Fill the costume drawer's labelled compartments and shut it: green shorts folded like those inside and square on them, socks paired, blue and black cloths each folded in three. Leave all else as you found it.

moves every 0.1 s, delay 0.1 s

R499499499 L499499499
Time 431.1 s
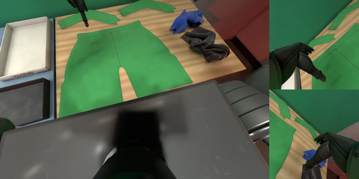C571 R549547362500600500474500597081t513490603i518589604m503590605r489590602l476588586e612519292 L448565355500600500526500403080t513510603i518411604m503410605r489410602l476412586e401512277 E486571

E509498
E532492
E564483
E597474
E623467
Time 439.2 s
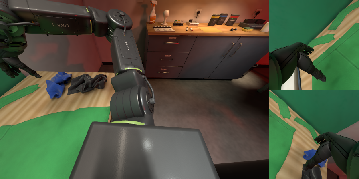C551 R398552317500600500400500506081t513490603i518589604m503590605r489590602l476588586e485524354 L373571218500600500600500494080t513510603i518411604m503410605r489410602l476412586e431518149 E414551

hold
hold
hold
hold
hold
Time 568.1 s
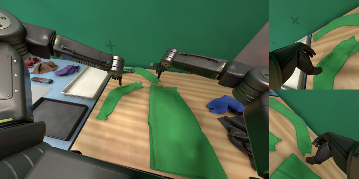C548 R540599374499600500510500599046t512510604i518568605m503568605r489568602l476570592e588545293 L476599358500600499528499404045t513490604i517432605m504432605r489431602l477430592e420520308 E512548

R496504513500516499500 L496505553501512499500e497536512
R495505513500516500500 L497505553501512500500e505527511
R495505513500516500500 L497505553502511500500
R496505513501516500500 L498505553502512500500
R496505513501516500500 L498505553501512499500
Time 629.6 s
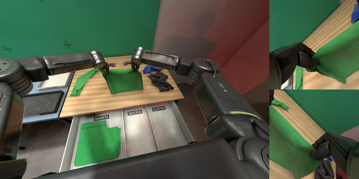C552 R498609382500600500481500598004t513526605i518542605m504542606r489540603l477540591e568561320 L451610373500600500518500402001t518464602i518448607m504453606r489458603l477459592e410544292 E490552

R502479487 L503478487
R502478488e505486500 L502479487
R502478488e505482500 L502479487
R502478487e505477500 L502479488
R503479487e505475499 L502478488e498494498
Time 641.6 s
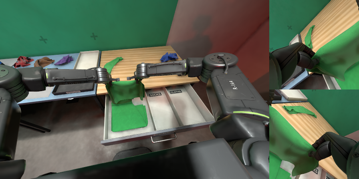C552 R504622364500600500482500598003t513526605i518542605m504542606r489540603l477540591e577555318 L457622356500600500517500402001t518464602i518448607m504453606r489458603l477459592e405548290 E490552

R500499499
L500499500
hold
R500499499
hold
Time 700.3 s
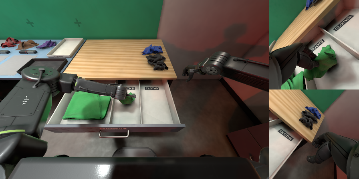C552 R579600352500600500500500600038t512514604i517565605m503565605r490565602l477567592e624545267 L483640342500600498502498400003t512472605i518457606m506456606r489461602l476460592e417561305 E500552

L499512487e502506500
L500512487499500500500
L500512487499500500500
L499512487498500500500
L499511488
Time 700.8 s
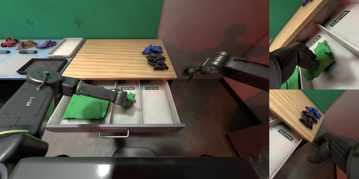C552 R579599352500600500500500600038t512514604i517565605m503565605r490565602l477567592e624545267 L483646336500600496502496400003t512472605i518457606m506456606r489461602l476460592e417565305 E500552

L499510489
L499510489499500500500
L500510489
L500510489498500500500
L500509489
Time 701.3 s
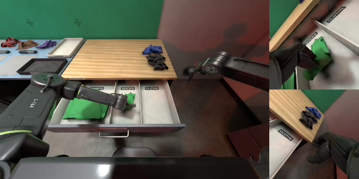C552 R579599352500600500500500600038t512514604i517565605m503565605r490565602l477567592e624545267 L483651331500600494502494400003t512472605i518457606m506456606r489461602l476460592e417568304 E500552

L499509489498500500500
L499510489e503505500
L499510489
L500510490499500500500
L500509490498500500500
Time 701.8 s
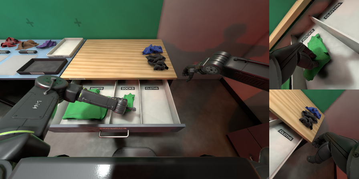C552 R579599352500600500500500600038t512514604i517565605m503565605r490565602l477567592e624545267 L483656326500600492502492400003t512472605i518457606m506456606r489461602l476460592e418571303 E500552

L500509490
L499506492
hold
hold
hold
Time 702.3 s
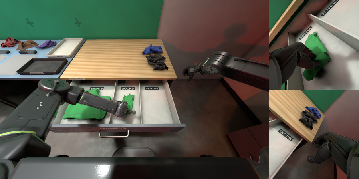C552 R579599352500600500500500600038t512514604i517565605m503565605r490565602l477567592e624545267 L483659323500599490502490401003t512472605i518457606m506456605r489461602l476460592e418574303 E500552

hold
Lt507458475i497524487r502504498
L499499498t504471486i498512494m498504497r500496500l498494501
L499499497t502496497i500492500m498489500r499482502l498481501
L500499497t501514499i501479499m499482500r500476501l500475500
L500499497t502518500i503480499m499484499r500482499
L500499497t501518501i502483499m499486500r501492499l501491499
L499499497t500507500i501494500m499493500r501495499l501495499
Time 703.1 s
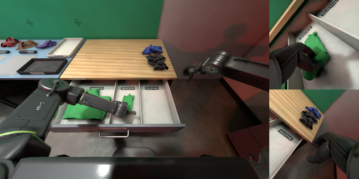C552 R579599352500600500500500600038t512514604i517565605m503565605r490565602l477567592e624545267 L483659322500599490502490401028t512481604i517440605m504441605r489439603l475437593e418574303 E500552

L499499497t500501500i500499500m500497500
L499499497r500497500
L500499496i500501500l501500500
hold
L499500497
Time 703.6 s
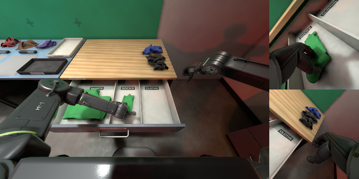C552 R579599352500600500500500600038t512514604i517565605m503565605r490565602l477567592e624545267 L483658321500599490502490401041t513487604i518434605m503434605r489434602l477432592e418574303 E500552

L499500498
hold
hold
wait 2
L499493499
L499487499
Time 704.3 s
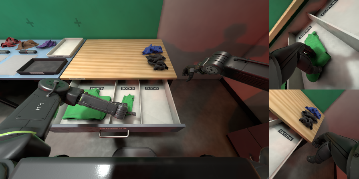C552 R579599352500600500500500600038t512514604i517565605m503565605r490565602l477567592e624545267 L483658320500599490502490401040t513487604i518434605m503434605r489434602l477432592e418574302 E500552

L499484499e498489502
L500483499e498487503
L500483499
L500483499
L499483500
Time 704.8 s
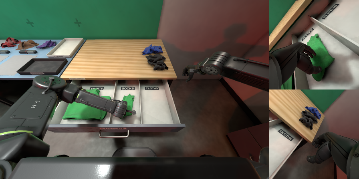C552 R579599352500600500500500600038t512514604i517565605m503565605r490565602l477567592e624545267 L483652320500599490502490401040t513487604i518434605m503434605r489434602l477432592e417570303 E500552

L498483501
L495478506501500500500
L493473511503500500500
L490470516504500500500e488478498
L489469517504500500500e488478497
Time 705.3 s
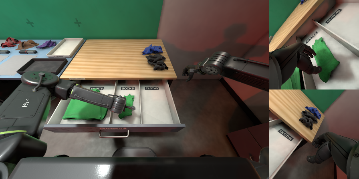C552 R579599352500600500500500600038t512514604i517565605m503565605r490565602l477567592e624545267 L482642323500600492502492400040t513487604i518434605m503434605r489434602l477432592e414565303 E500552

L488469518504500500500e488478496
L489469517504500500500e487479495
L489469517504500500500e489479495
L489469518504500500500e489479495
L486470524503500500500
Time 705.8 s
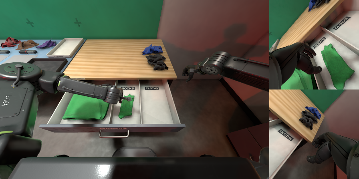C552 R579599352500600500500500600038t512514604i517565605m503565605r490565602l477567592e624545267 L477628332500600498502498400040t513487604i518434605m503434605r489434602l477432592e408554301 E500552

L483471531
L480472536
L480472537
L480472537e494483494
L480472537
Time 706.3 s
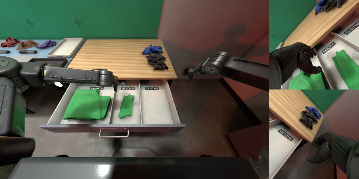C552 R579599352500600500500500600038t512514604i517565605m503565605r490565602l477567592e624545267 L469615347500600500502500400040t513487604i518434605m503434605r489434602l477432592e402546297 E500552

L480471537
L480471537
L479472537
L481474535
L487482523
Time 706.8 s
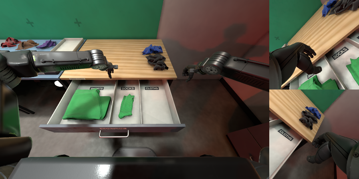C552 R579599352500600500500500600038t512514604i517565605m503565605r490565602l477567592e624545267 L460602364500600500502500400040t513487604i518434605m503434605r489434602l477432592e401540295 E500552

L494491510
hold
hold
hold
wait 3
L500500499
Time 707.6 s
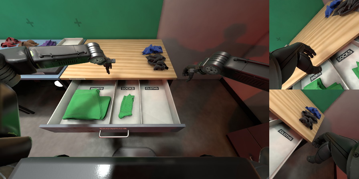C552 R579599352500600500500500600038t512514604i517565605m503565605r490565602l477567592e624545267 L458599368500600500502500400040t513487604i518434605m503434605r489434602l477432592e402539295 E500552

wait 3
R500495516500502500500t500502500i500499500r500498500l500499500 L498495506500502500500t500497500i500501500r500502500l500502500e503495501
R501491533500504500500t501509499i500496500m500498500 L496490512500504500500t501487498i500506499m500503499
R501489545500506500500t500503500i500499500m500499500 L495486517500506500500t500497500i500502500m500501500r500502500
R501488548500507500500t501510498i500495499m500497499 L495486518500507500500t500488498i499507500m500504500
R501488548501507500500t500496500i500501500m500499500 L495485518500507500500t499505501i500499501m500501501
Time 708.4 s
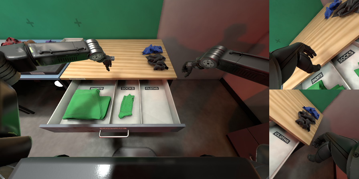C552 R579597361500600500504500600031t513519604i517562605m503564605r490564602l477566592e620543275 L457597372500600500497500400030t513480604i518438605m503436604r489436602l477434592e403538296 E500552

R501487547501506500500e471492538 L495485517501507500500
R502488547501506499500t499494501m500501501 L495485517501507500500
R502487548501506499500 L495486517501507500500
R502488548501507499500 L495486517500506500500
R501489545501506500500 L495487516500506499500
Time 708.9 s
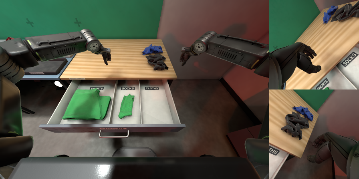C552 R580592383500600499514501599035t513516604i517563605m503563605r490564602l477566592e607540291 L455590380500600500486500401034t512484605i518437606m503437605r489436602l477434592e405537297 E500552

R501492530501504500500 L497491511
hold
R500498502501501499500
L500498498
hold
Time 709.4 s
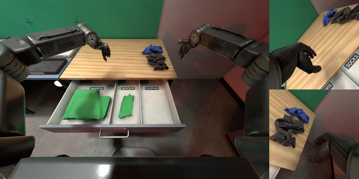C552 R581589396500600500519500598035t512516604i517563605m503563606r490564602l477566592e597541299 L454587385500600500481500402035t512484605i518437606m503437605r489436602l477434592e407537299 E500552

hold
B505502502
B514504506
B524507511
B532510515
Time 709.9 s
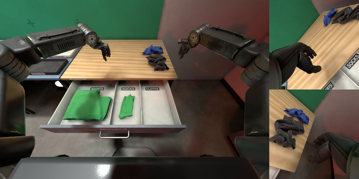C552 R580589396500600500519500598035t512516604i517563605m503563606r490564602l477566592e596541301 L453586386500600500481500402035t512484605i518437606m503437605r489436602l477434592e407538300 E500552

B540512518
B545514520
B548515522
B549515523
B548515522
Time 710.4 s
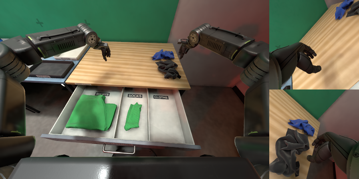C552 R580589396500600500519500598035t512516604i517563605m503563606r490564602l477566592e596541300 L453587385500600500481500402035t512484605i518437606m503437605r489436602l477434592e407538299 E500552

B545515521
B541513519
B535510516
B526508512
B517505507
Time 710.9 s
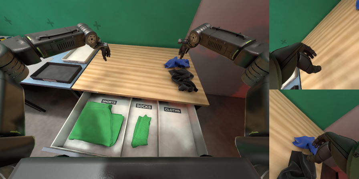C552 R581589395500600500519500598035t512516604i517563605m503563606r490564602l477566592e596541301 L454587385501600500481500402035t512484605i518437606m503437605r489436602l477434592e407537299 E500552

B507502503
hold
hold
hold
hold
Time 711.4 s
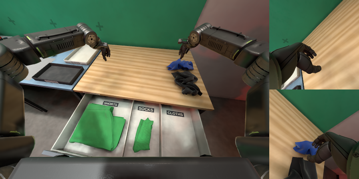C552 R581589396500600500519500598035t512516604i517563605m503563606r490564602l477566592e597541299 L453586385500600500481500402035t512484605i518437606m503437605r489436602l477434592e407537299 E500552

hold
hold
hold
hold
hold
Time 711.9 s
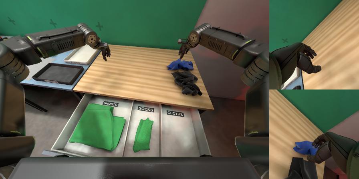C552 R580589396500600500519500598035t512516604i517563605m503563606r490564602l477566592e597541299 L453587385500600500481500402035t512484605i518437606m503437605r489436602l477434592e407537299 E500552

hold
E499499
E484493
E456482
E427471
E412465
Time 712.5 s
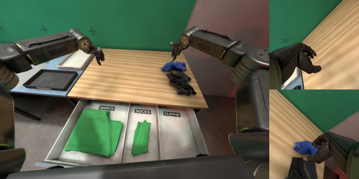C550 R563590402500600500509500600035t512516604i517563605m503563606r490564602l477566592e589542308 L438588379500600500491500400035t512484605i518437606m503437605r489436602l477434592e401538288 E494550

E420468
E447479
hold
hold
hold
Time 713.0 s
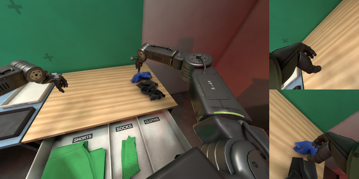C542 R506592412500600500477500597035t512516604i517563605m503563606r490564602l477566592e560544331 L394590350500600500523500403035t512484605i518437606m503437605r489436602l477434592e388541252 E475542

hold
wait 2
B500499500
B500493496
B499482488
B498469479
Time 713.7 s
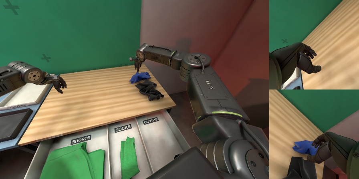C542 R505592412500600500476500597035t512516604i517563605m503563606r490564602l477566592e560544332 L394590349501600500524500403035t512484605i518437606m503437605r489436602l477434592e389541252 E475542

B497457472
B496448467
B495442463
B495440461
B496441462
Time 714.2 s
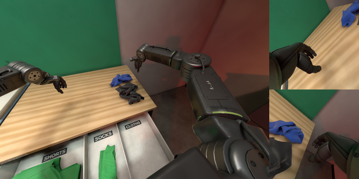C542 R505592412500600500477500597035t512516604i517563605m503563606r490564602l477566592e555544330 L394590349500600500524500403035t512484605i518437606m503437605r489436602l477434592e384541248 E475542

B496445465
B496452468
B497461474
B498472482
B499485490
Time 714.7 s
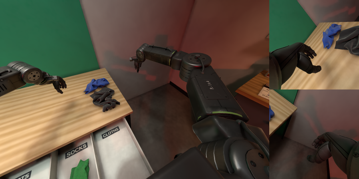C542 R504593412500600500476500597035t512516604i517563605m503563606r490564602l477566592e556544330 L393590349500600500524500403035t512484605i518437606m503437605r489436602l477434592e385541249 E475542

B503496497
B513501500
B526501500
B534500500
B535499500
